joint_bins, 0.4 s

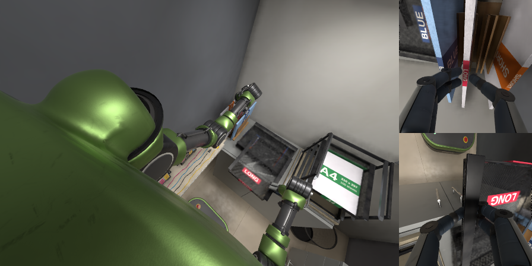R joints -7 0 101 -16 -95 -90, 482 -145 110, 5 41 -91, -13 91 40, 0, tips 0 -6 143, 12 10 143, -12 7 145. L joints 2 41 59 -35 -83 -84, 775 299 240, 33 -8 -94, -3 99 -10, 12, tips 0 15 145, 12 -15 146, -12 -14 146. Torso joints 750. Base. Camera 85 49 942, 39 38 -84, 70 -72 0

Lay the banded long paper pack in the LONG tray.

128 128 128 128 128 128 0 128 128 128 128 128 128 128 128 128 128 128 123 128 132 131 0 128 128 128 128 132 128 128 128 129 128 128 128 128
